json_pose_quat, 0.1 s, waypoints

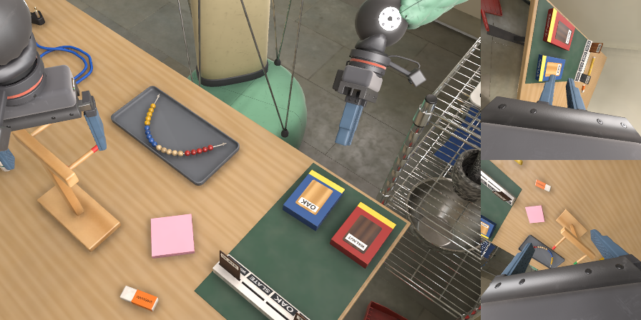R 783 -466 281, 0 0 -100, 0 -100 0, 110. L 761 -11 124, 58 -43 -69, 43 -56 71, 22. Camera 1199 -319 771, -56 15 -82, 26 97 0
{"right": {"position": [0.783, -0.466, 0.281], "rotation": [0.001, -1.000, 0.000, 0.001], "gripper": 0.110}, "left": {"position": [0.761, -0.011, 0.124], "rotation": [0.332, 0.858, 0.331, 0.210], "gripper": 0.022}}

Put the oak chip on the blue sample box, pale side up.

{"done": true}
